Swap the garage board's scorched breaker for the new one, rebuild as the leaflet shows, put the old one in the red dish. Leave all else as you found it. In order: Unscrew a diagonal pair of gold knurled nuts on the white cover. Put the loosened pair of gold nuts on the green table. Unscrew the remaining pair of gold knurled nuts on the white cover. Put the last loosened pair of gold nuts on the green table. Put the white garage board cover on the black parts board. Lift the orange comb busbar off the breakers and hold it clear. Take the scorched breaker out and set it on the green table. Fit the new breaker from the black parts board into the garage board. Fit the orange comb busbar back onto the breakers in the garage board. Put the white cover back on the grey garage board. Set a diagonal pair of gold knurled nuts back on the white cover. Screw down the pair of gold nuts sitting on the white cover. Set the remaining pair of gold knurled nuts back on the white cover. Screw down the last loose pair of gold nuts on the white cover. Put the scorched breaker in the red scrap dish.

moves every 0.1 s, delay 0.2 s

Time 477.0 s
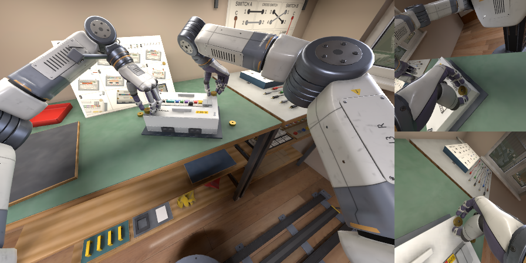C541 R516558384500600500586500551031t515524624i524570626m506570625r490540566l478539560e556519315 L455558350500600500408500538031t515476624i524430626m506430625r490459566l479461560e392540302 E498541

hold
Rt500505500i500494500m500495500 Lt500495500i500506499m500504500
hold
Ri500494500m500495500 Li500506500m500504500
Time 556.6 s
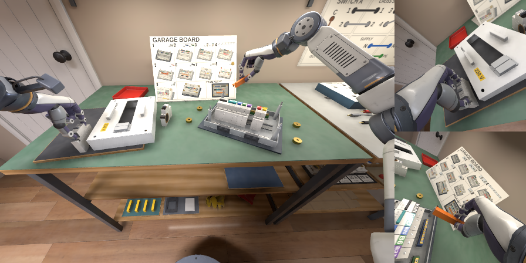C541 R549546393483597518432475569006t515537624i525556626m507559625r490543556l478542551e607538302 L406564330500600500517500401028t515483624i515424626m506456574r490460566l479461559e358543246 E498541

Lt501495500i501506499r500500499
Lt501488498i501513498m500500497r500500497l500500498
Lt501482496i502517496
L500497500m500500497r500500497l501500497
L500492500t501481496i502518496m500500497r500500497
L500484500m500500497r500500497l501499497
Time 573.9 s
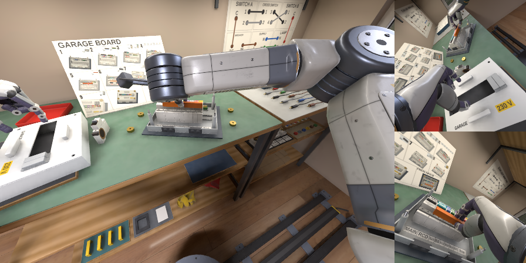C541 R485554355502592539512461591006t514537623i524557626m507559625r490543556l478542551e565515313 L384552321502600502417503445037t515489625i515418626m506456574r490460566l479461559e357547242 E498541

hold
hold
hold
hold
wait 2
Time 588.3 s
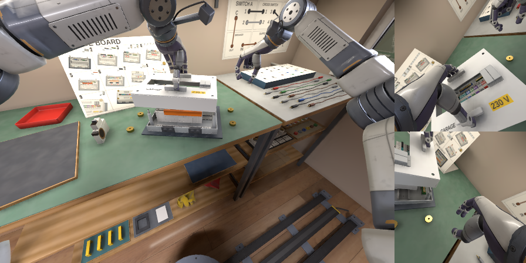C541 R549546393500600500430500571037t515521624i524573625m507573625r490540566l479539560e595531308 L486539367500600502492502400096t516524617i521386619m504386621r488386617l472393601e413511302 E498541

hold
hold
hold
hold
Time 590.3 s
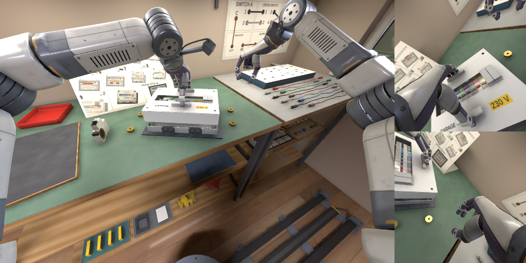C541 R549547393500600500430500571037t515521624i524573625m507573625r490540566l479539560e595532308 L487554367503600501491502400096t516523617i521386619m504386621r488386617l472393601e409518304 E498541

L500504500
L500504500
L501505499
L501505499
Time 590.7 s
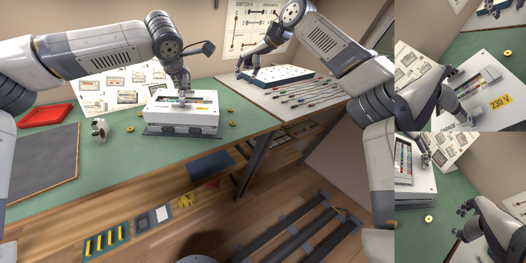C541 R549547393500600500430500571037t515521624i524573625m507573625r490540566l479539560e595532308 L487556367503600501491502400096t516523617i521386619m504386621r488386617l472393601e409519305 E498541

L501505500t495485505i500519506m501511503
L500505500
L500505500
L500503499
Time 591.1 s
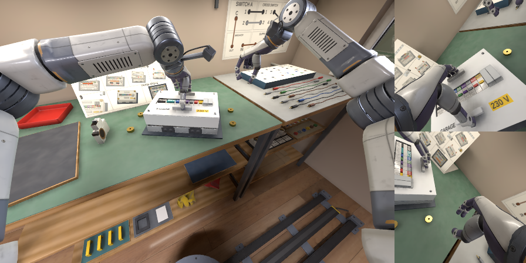C541 R549547393500600500430500571037t515521624i524573625m507573625r490540566l479539560e595532308 L487558367503600501491502400096t515524617i521387619m504386621r488386618l472393601e409520305 E498541

L500502499
L500502499
L500503499
hold
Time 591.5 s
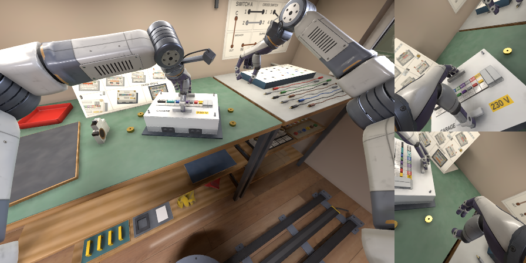C541 R549547393500600500430500571037t515521624i524573625m507573625r490540566l479539560e595532308 L487559367503600502491502400096t515525617i521387620m504387622r488386618l472393601e409520305 E498541

L500499500500500500500
hold
hold
Lt498484505i500517505m500509501r500505502
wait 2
L500500499i499516504m500508501
Lt496493503i500507503m500504501r500502501
Lt500501500i500499500m500499500r500499500
Lt500503498i500498498m500498498r500497498l500497498
L500500499500501500500t504504497i500496497m500496497r500496497l500495496
Lt501508493i500488490m500489490r500491492l499487488
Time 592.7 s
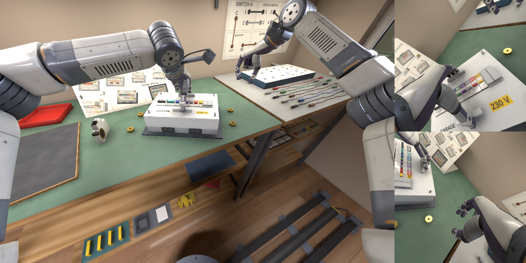C541 R549547393500600500430500571037t515521624i524573625m507573625r490540566l479539560e595532308 L487559367503600502491502400096t515526617i521385619m504385621r488385618l472393601e409521305 E498541

L500500500t498507493i500488490m500488491r500491493
Lt498504496i500493495m500492494r500492494
Lt499500499l499495496
Lr500498498l499496496
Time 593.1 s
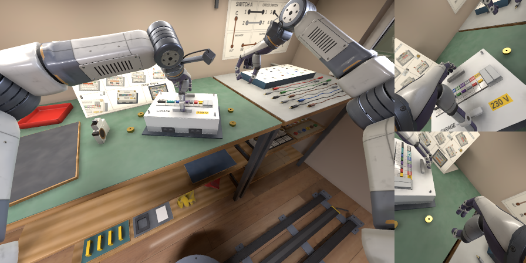C541 R549547393500600500430500571037t515521624i524573625m507573625r490540566l479539560e595532308 L487559367503600502490502400096t515534610i521374610m504374612r488376610l471383593e408521305 E498541

Ll499496496
L500495500
L500487500
L500479500
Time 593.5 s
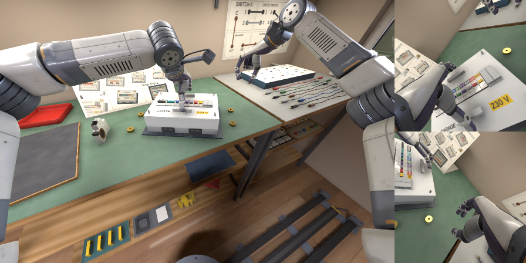C541 R549547393500600500430500571037t515521624i524573625m507573625r490540566l479539560e595532308 L487559367503600502491502400096t515533610i521374611m504373611r487373608l470378587e409521305 E498541

L500474500
L500476500
L500483500
L501490500
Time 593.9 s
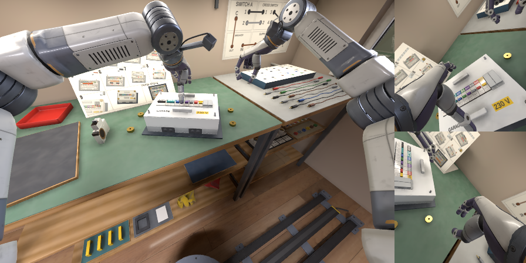C541 R549547393500600500430500571037t515521624i524573625m507573625r490540566l479539560e595532309 L487549367503600502491502400096t515533610i521374611m504373611r487373608l470378587e410517305 E498541

hold
hold
hold
Lt500499500i500501500
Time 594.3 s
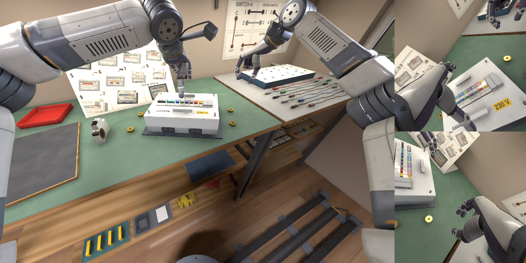C541 R549547393500600500430500571037t515521624i524573625m507573625r490540566l479539560e595532308 L488547367503600502490502400096t515533610i521374611m504373611r487373608l470378587e411516304 E498541

Lt500497503i500504504m500502502r500504502
Lt501491508i501510509m501508507r499529508l501512511
Lt502485511i502516512m502514511r501571494l504548518
Lt500483510i502517510m502517511r502578466l508577497
Lm501514507r503554455l507567465
Lr502519467l505535456
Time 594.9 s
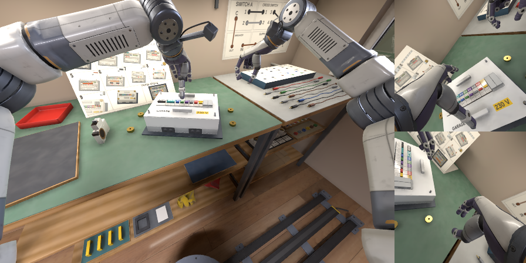C541 R549547393500600500430500571037t515521624i524573625m507573625r490540566l479539560e595532308 L488547367503600502491502400096t517519620i523389622m506386622r488441603l474426605e411516304 E498541

Lt499497501
Ll501501494
R499500498 L497500500t500491501i500508501m500510500r500500495l501500497
R496501490500502500500 L489500501500502500500t500488501i500512501m500513500
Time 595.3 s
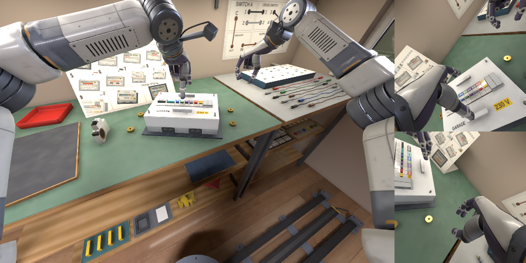C541 R549547393500600500430500571037t515521624i524573625m507573625r490540566l479539560e595532308 L488547367503600502491502400096t515513623i523394624m506394625r490460571l479461562e411516304 E498541

R493501480500503500500 L478501503500505500500t500489501i500513500m500513500e481504493
R488502467500505500500 L465502504500508500500t500489501i500511500m500513501l500500499
R484503458500507500500 L455502505500510501500t500490500i500512500m500513500
R482504452500508500500 L448503506499511501500t500491500i500513500m500512500
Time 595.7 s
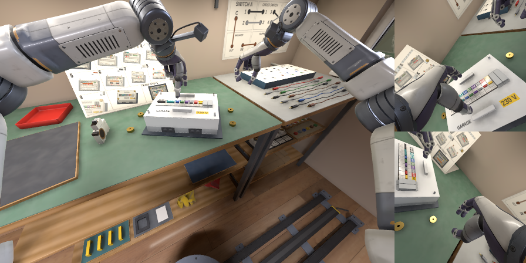C541 R547547387500600500432500573037t515521624i524573625m507573625r490540566l479539560e599532306 L481547368503600501486502401078t515501624i523408625m506407625r490460566l479461560e407517303 E498541

R481505451500508500500e523499480 L446503506499512501500t500491500i500512500m500512500
R483507454499508500500e518498483 L445503507500512501500t500490500i500505500m500505500
R485512460499508500500e514499486 L447504506500512501500t500490500i500505500m500505500
R488520470499507500500e511503490 L451506506500512501500t500498500
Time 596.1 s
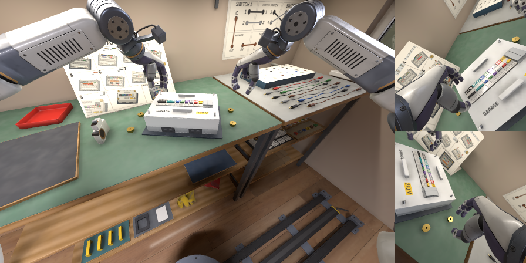C541 R540549368500600501441499581037t515521624i524573625m507573625r490540566l479539560e610533298 L460548370502600500470501405052t515489625i523423625m506423625r490460566l479461560e392524297 E498541

R492527480499507501500e509506493 L458511506500512501500t500501500i500501500m500501500
R496532489499506501500 L468519505500511501500t500497500i500502500m500502500
R498531495500505500500 L478527503500511501500t501484497i500507499m500506498r500499498l500500498
R500525499500504500500 L488532501500510501500t500498500i500501500m501500500r500499500l500500499
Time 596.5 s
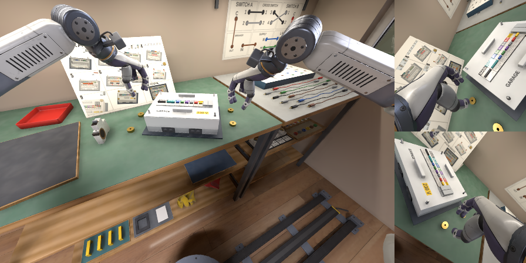C541 R535560356500600500451500587037t515521624i524573625m507573625r490540566l479539560e615535293 L440553373501600500453501412044t515484625i523425625m506426625r490460566l479461560e381533290 E498541

R500516500 L494531501500508500500t500501500m500499500l500500501
R500507500 L499524500500506500500t499505501r500500501l500500501e496510498
L500516500e497504497
L500507499500501500500m500500501
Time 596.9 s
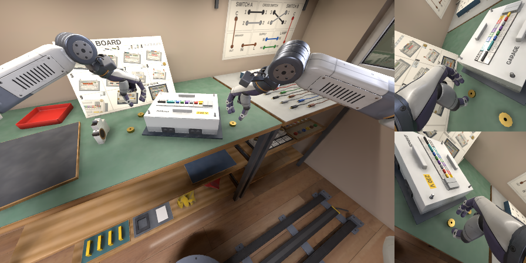C541 R535567356500600500454500589037t515521624i524573625m507573625r490540566l479539560e616538293 L436564374500600500443500418037t515479624i523427625m506427625r490459566l479461559e378538289 E498541

L500502500
hold
hold
hold
hold
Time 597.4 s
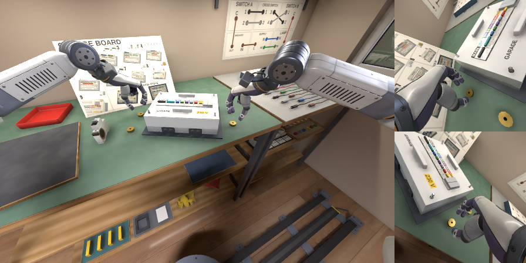C541 R535567356500600500454500589037t515521624i524573625m507573625r490540566l479539560e616538293 L436567374500600500442500419038t515480624i523427625m506427626r490459566l479461560e377539288 E498541

hold
R499508502t500502500i500499500 L500508500t500498500i500501500m500502500
R498516503t500508499i499496499m500497499r500501499l500500499 L500516500t501491499i500504500m500505499r500500499l500500499
R498522503t500504500i500498500m500499500 L499522500t500495499i500502500m500503499
R499522502t500499500i500500501r499500500l501500500 L500522500t500501500m500499500r500501500l501500500
R500519501500501500500i500501501r500500501l500500501 L500519500m500498500r500500501l500500501
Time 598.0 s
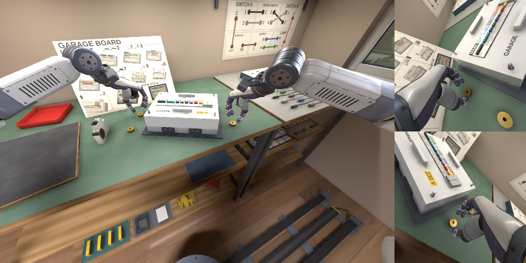C541 R534572356500600500454500589030t515526624i523570625m507571624r490541565l478539559e616540294 L436572374500600500442500419029t515474624i523429625m506430625r490459565l478461559e377541288 E498541

R501513500i500501500 L500513500
R500507500 L500507500i500499500
hold
R500500500
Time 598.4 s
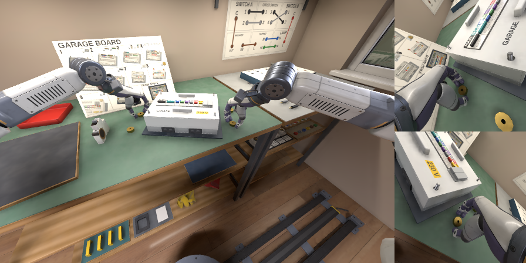C541 R534578357500600500455500589035t515522624i524572626m507572625r490540566l478539560e617543294 L436578374500600500442500419035t515478624i523429625m506428625r490460566l478461560e376544288 E498541

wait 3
Rt500504500i500495500m500496500 Lt500495500i500505500m500504500
hold
Ri500495500m500496500 Lt500495500i500505500m500504500
Rt500503500i500495500m500496500 Lt500496500i500505500m500504500
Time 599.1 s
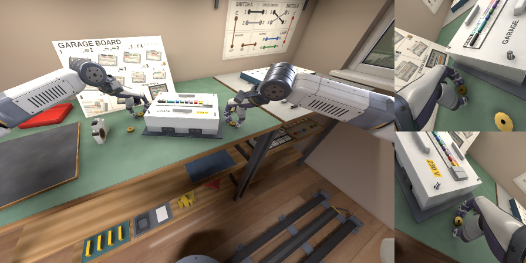C541 R534578357500600500455500589029t515525624i524568625m507569625r490541566l478539560e617543294 L436578374500600500442500419029t515475624i523431625m506431625r490460566l478461560e376544288 E498541

Rt500503500i500495500m500496500 Lt500496500i500505500m500504500
Ri500495500m500496501 Lt500496500i500505500m500504500
Rt500503501i500494500m500496501 Lt500501500i500501500m500504500
Rt500499500i500500499m500495500 Lt500499500i500501500m501500500
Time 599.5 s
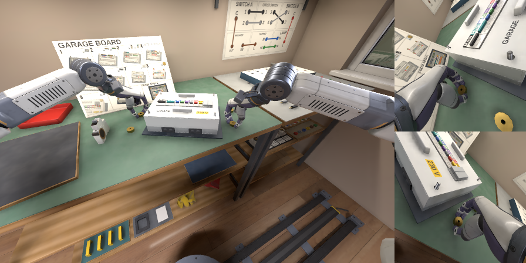C541 R534578357500600500455500589022t515527624i524564626m507565625r490541566l478539560e617543294 L436578374500600500442500419021t515472625i524436626m506435625r490460566l478461560e376544288 E498541

Rm500494500 Lt501493498i500504499m500502499r500500499l501500499
Rt500505499i499496499m500498499 Lt501487496i499506498m500503498r500500497l501500497
Rt501512497i499493499m499497498r500500498l501500498 Lt501489497
Rr500500497 Li499506498m500505498r500500497l501500497
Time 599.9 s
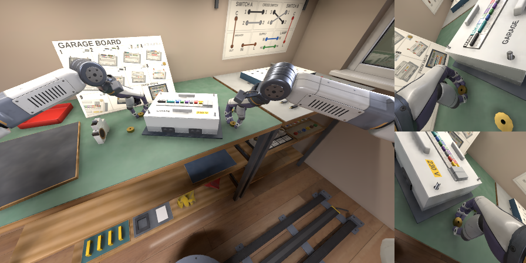C541 R534578357500600500455500589021t515525625i524562625m507561626r490541566l478539560e617543294 L436578374500600500442500419019t515471624i524437626m506436625r490460565l479461559e376544288 E498541

R500499500t501512497m500496498l501500497 L500499500t501490498r500500497l501500497
R500493500t501512497i499493498r500500497l501500497e498492500 L500493500r500500497
R500486500500499500500r500500497 L500485500r500500497l500500498
R500476500500493500500l501500498 L500476500500494500500t501489497i499507498r500500497l500500498
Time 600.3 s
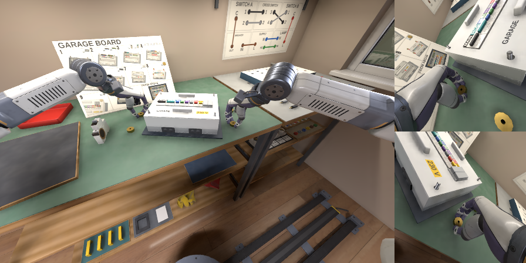C541 R534577357500600500455500589019t515528624i524561626m506562625r491540563l479539557e617542293 L436577374500600500442500419019t515470624i524437625m506436625r490460561l479461555e376544288 E498541

R500469500500486500500r499500497l500500498 L500471500500487500500l500500498
R500464500500475500500 L501466500500476500500r500499497l500499498e505476500
R499464499500465500500r500500497l500500498 L501466500500467501500t501488496e508472501
R497466498500460500500 L503468501500461501500t501487496m500506498l500499499e513471505
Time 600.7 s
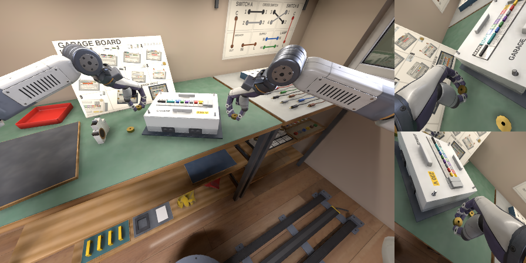C541 R534566357500600500438500579018t515528624i524561626m507562625r490540560l479539554e616539294 L436566374500600500457500410018t515470624i524437625m506436625r491460558l479461553e377538288 E498541

R493471496500460500500t502513497i499492498m499495498r500501498l500501498 L506472504500460500500t501486496i498508498r499499499l500499499e520472511
R487477494500460500500t502515497m499494498 L510477507500460500500
R482483491500459500500t502516496i498491497 L513481509500460500500r499499499l500499499
R476490488500459500500r500501499l500501499 L518487512500460500500r500499499
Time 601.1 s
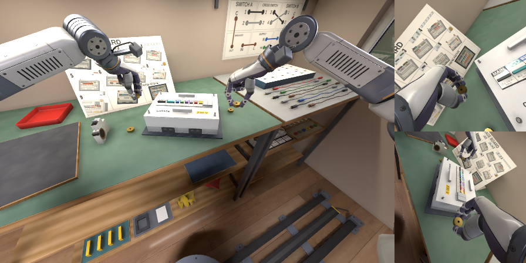C541 R532554356500600500408500540018t515528624i524561626m506562625r490541558l479540552e612537297 L438555375500600500505500400018t515470624i524437626m507436625r490459557l479459551e382529290 E498541

R472495486500460500500i498490497 L522491515500460500500
R471498485500462500500r500501499l500501499e465498522 L526496517500460500500e559484529
R473500486500467500500 L528499518500461500500e565488527
R479502488500474500500 L527500517500464500500
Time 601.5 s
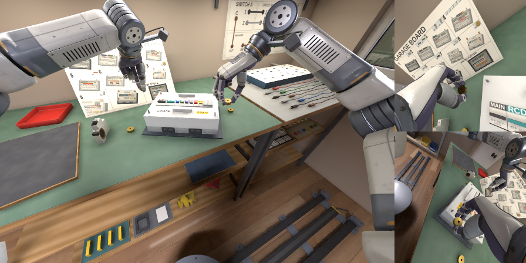C541 R521550349500600500403500476018t515529624i524561626m506562626r490542557l478541551e596538309 L447550381500600500564500423018t515470624i523437626m507436625r490458556l478459551e405519303 E498541

R486505492500481500500r499501499 L525501515500468501500
R493509496500490500500 L519503512500475501500
R496510498 L513505508500482500500
L506507504501490500500
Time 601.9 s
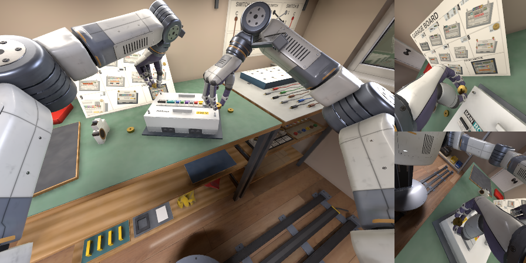C541 R514552346500600500414500449018t515529624i524561626m506562626r490543556l478541551e588539314 L457551387500600500591500459018t515470624i523437626m507436625r490458556l478459551e431519311 E498541

R499502499 L502509502
L500507501
hold
hold
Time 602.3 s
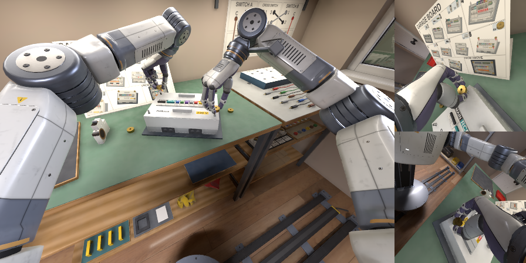C541 R514554346500600500414500449018t515529624i524561626m506562626r490543556l478541551e589540314 L459554388500600500595500468018t515470624i523437626m507436625r490458556l478459551e436521313 E498541

hold
Lt502487497r500499500
Rt502515496i498489496
R499501501 L500501500
R499502501 L501502500
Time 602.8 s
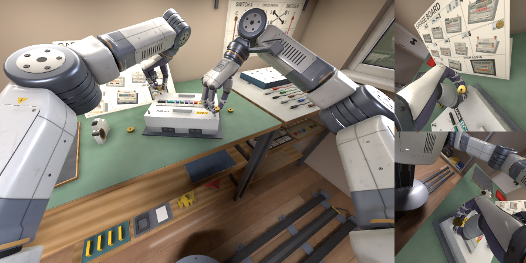C541 R514554346500600500414500450018t515529624i524561626m506562626r490543556l478541551e589540314 L459554388500600500595500468018t515470624i523437626m507436625r490457556l478459551e436521313 E498541

R499504500 L501504500
R500504500 L500504500
R500504500 L500505500
R500504500 L500505500
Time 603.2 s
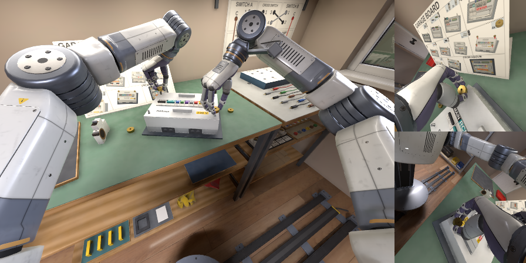C541 R513555346500600500414500450018t515528625i525560626m506561625r490543556l478541551e588540314 L459555388500600500595500468018t515470624i523437626m507437625r490457556l478459551e435522313 E498541

R500505500 L500505500
R500505500 L500504500
R500505500 L500504500
R500504500 L500503500
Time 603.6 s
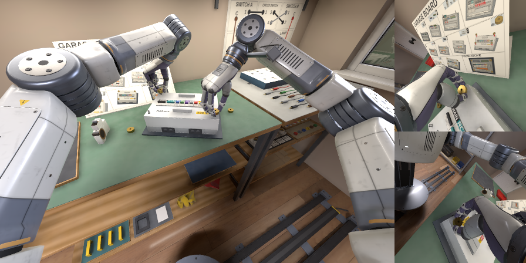C541 R513557346500600500414500450018t515528625i525560626m506561625r490543556l478541551e589542314 L459557388500600500595500467018t515470624i523437626m507437625r490457556l478459551e435523313 E498541

hold
hold
R501501501500508499500 L500500500499508500500
R501501500500519499500 L500500500499519500500e478494494
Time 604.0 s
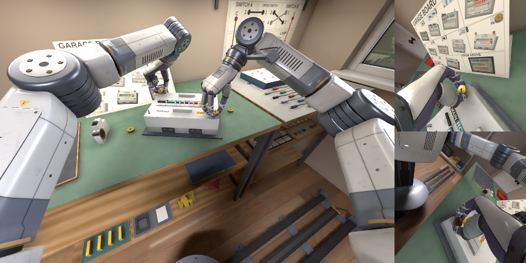C541 R513558346500600500414500450017t515528625i525560626m506561625r490543556l478541551e589542314 L459558388500600501595500468018t515470624i523437626m507436625r490457556l478459551e435523313 E498541

R500501500500537500500e530494483 L500500500500537500500
R501501501500552500500 L500501500500551500500
R501501501501557500500 L500501500500557499500
R500501500501557500500t505515496i497489496m500495498e527477476 L500501500500557499500e449511485
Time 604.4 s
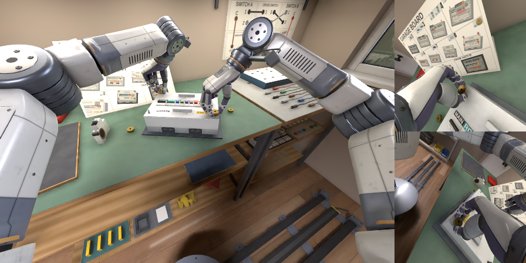C541 R513558346500600500401500484017t514528624i525560625m506562626r490543556l478541551e595541311 L459558388499600500576500435018t516470624i523437626m507437625r490457556l478459551e426521311 E498541

R501501500500556501500 L501501500500555500500
R501501500500555501500e506469485 L501501500500554500500
R501501500500554500500 L501501500500553499500
R500501499501553500500 L500501500500553499500
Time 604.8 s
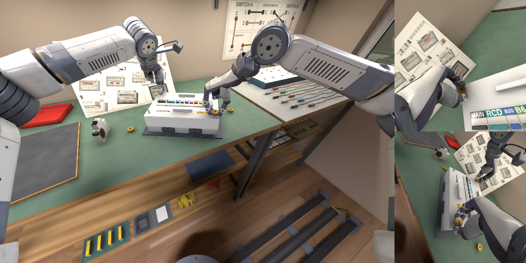C541 R513558346500600499426500567018t514528624i524560626m506562625r490543556l478541551e606529300 L459558388499600500497500400018t516470624i523437626m507437625r490457556l478459551e402527305 E498541

R500501499501553500500 L500501500500553500500
R500501499500554500500e465468508 L500501500500553501500e512515511
R500501499500553499500e458464507 L501501501500553500500
R500501499500545499500 L501500500500545500500t500486495i500507497m499505498
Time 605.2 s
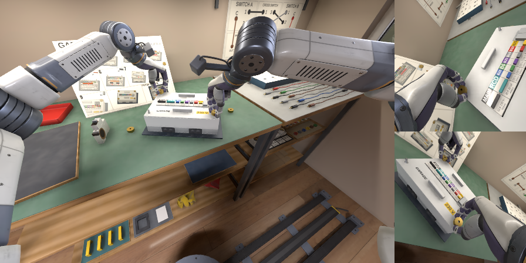C541 R513558346499600500493500600018t514529624i524560626m506562625r490543556l478541551e597517302 L459558388499600500429499429018t516470625i523437626m506437625r490457556l478459551e401536307 E498541

R500501499500536499500e466480505 L501501500501537500500
R500501499500530500500 L501501500500531500500
R499501499500529499500e470481499 L501500500500529500500
R499501499499521499500e476482496 L501500500500521501500
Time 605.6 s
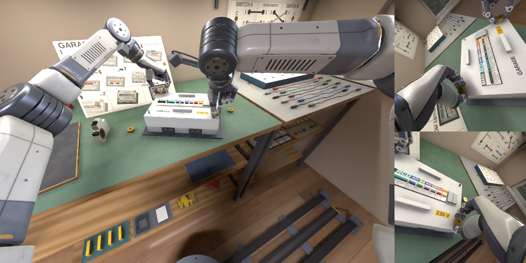C541 R513558346499600501541500591018t515529624i524561626m506562625r490543556l478541551e586510303 L459558388500600500404500472018t516471624i524438625m506438624r490457556l478459551e410537311 E498541

R499500499499510500500
hold
L501500500500500501500
hold
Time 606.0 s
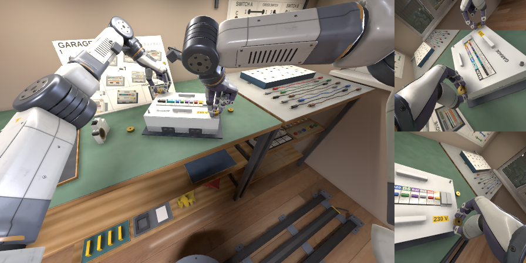C541 R513558346500600500562500578018t515529624i524561626m506562626r490543556l478541551e577504303 L459558388500600500400500496018t516471624i524438625m506438624r490457556l478459551e424534315 E498541

R500501499500499499500t503509498i498493498m500497499 L501499500500499501500t500490498i499504500m500502500
R501500499500496500500t501502500i500498500m500499500 L501499500500496501500t500498500i500501500m500501500
R502499499500490500500t500498500i500501500m500502500 L500498500500490501500t500501500i500498500m500499500
R502499500499478500500t500496500i500503500m500504500 L500498500500478501500t500502500i500497500m500497500
R501500500499469500500t499496500i500504500m500505500 L500499500500469500500i500497500
R501500500500463500500i500503500m500504500e534513493 L500500499500463500500m500498500e455502483
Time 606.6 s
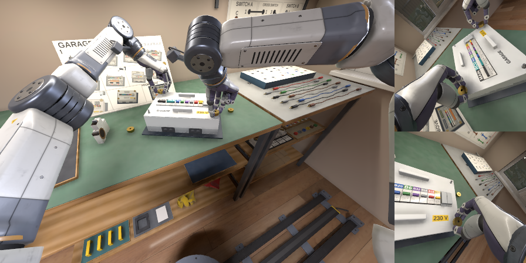C541 R514557346500600501557500582020t515527625i524562626m506563626r490543556l478541551e579504302 L459558388500600500401500490020t516473625i525438625m506437625r490457556l478459551e421535314 E498541

R501500500500457500500t500499500 L500500499500457500500
R501500499500451500500t500501500i500503500m500501500r500498503l501498502 L500499499501451500500
R501500500500449501500r500498506l501498505e538530492 L501500500501448499500i500499500m500499500r500502503l500500503
R500500500500449501500t500502500r500499505l500499504 L501500500500449499500i500498500m500498500r500503503l500501503
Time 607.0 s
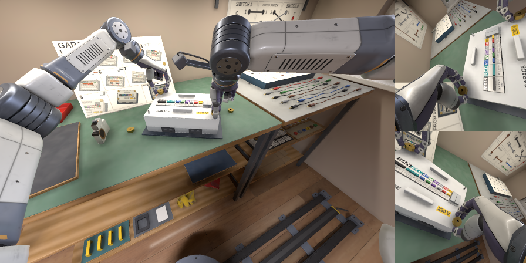C541 R514558346501600500500500600028t515524625i524566626m506568626r490543556l478541551e597513299 L459558388499600500424499435024t516474624i525435625m506435625r490457556l478459551e401535306 E498541

R500500501500448501500r500500503l500499503 L501500500500448499500r500503503e506476496
R500500501500448500500i499500499r500500502l500500502 L501500501500448500500i499499500r500502503l501503503
R501500501500448500500r500500502 L501500501500448500500i499499500r500500506l501502503
R500500501500448500500r500500502l501500502 L500500500500448500500t499500500r500499505l500500503e535481510
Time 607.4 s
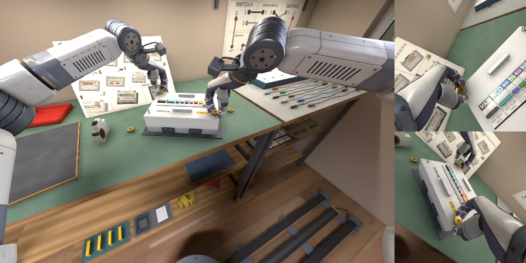C541 R514558346501600500440501580028t515525625i524568626m506568626r490541561l478540555e606522298 L459558388500600500478500403026t516474624i525433625m506433625r490460559l478459553e400529304 E498541

R500501501500447501500r500500502 L500500500500447500500m501499501r500499503l500500502
R500500500500446500500r500500502l501500502e477517522 L500500500500445500500r500500502l500500502
R500501500500445500500r500500502 L501500500500445500500
R499500500500447500500 L501500500499447500500l501500502
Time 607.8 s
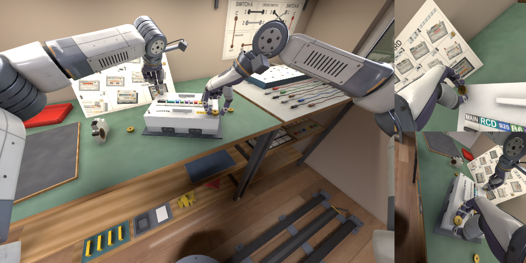C541 R514558346500600500400500509027t515526625i523568625m506568626r490541564l479539558e602535306 L459558388500600501558500418027t515474624i524432625m506432625r490460565l478461557e418521309 E498541

R499501500500463500500l500500501e471504517 L501501499499462500500
R500500500500484500500r500499501
hold
hold
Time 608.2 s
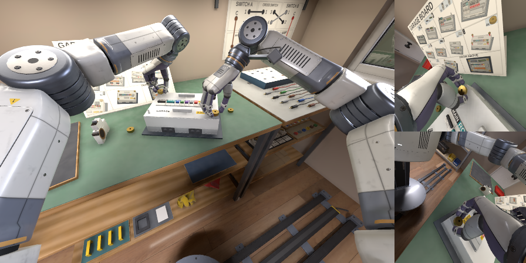C541 R514558346500600500413500450028t515526625i523568625m506568626r490541565l479539559e591537312 L459558388500600501594500467027t515474624i524432625m507432626r490460566l479461559e435522312 E498541

hold
R500501501500500500500
hold
hold
